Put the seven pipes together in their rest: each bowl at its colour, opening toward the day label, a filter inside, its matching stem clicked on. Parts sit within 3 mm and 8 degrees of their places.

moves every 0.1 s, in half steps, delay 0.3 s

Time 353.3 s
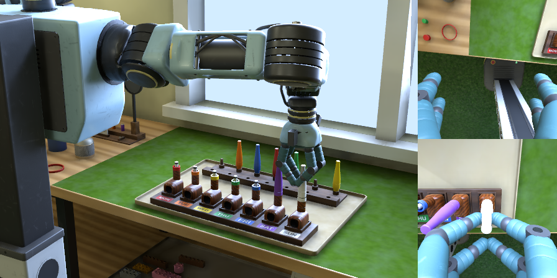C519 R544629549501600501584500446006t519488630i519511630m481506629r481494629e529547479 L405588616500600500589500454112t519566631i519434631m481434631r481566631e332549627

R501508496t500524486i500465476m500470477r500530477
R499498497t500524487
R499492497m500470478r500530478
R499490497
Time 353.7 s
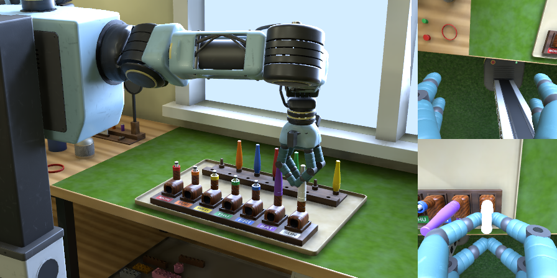C519 R544629549501600501584500446005t519489629i519511630m481505629r481495629e529547479 L405588616500600500589500454112t519566631i519434631m481434631r481566631e332549627

R497488498
R497490498t500519491i500471483m500476485r500524485
Rt500513494i500479489m500484491r500516491
Rt500511496i500483492m500488494r500512494
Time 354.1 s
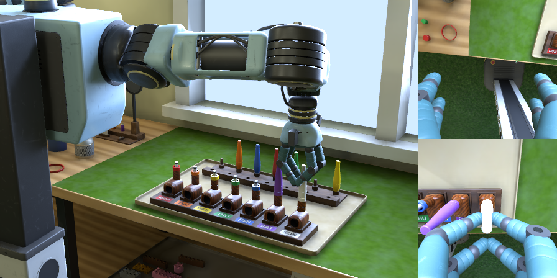C519 R545629549500600500584500446005t519489629i519511630m481505628r481495628e529547479 L406588617500600500589500454112t519566631i519434631m481434631r481566631e332549627

R498498499
hold
hold
hold
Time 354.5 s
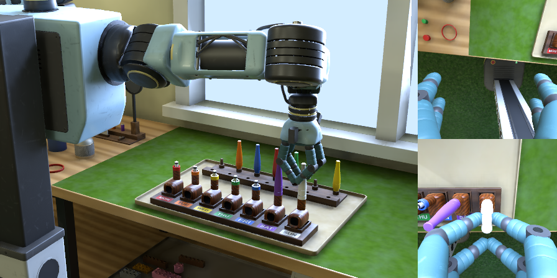C519 R544628549500600500584500446006t519488630i519511630m481505629r481495629e529547479 L406588616500600500589500454112t519566631i519434631m481434631r481566631e332549627

R498502499t500510496i500485494m500490495r500510495
R498506499t500508497i500488495m500493496r500507496
R498506499t500506498i500491497m500496498r500505498
R498504499t500505499i500492497m500497499r500503499
Rt500504499i500493498m500498499r500502499
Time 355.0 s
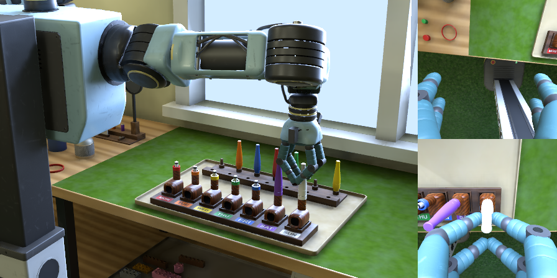C519 R545628549500600500584500446007t519488630i519511630m481505629r481494629e529547478 L406588616500600500589500454112t519566631i519434631m481434631r481566631e332549627

Rt500503499i500494498m500499500r500501500
Ri500495498m500499500
Rm500499500r500500499
Rt500503499m500500499r500500499
Rt500502500i500496499
Rt500501500i500499500m500499500r500501500
